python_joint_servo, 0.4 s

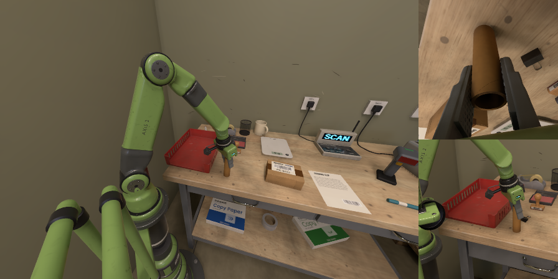R joints 0 18 122 -7 29 -8, 382 -3 69, 26 0 -97, 0 100 0, 29. Camera 45 -402 511, 43 75 -51, 87 -50 0
arm.servo_j([0.008, 0.310, 2.134, -0.123, 0.505, -0.141])
arm.gripper.move(0.029)

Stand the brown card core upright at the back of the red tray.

arm.servo_j([0.008, 0.219, 2.061, -0.175, 0.696, -0.190])
arm.gripper.move(0.025)
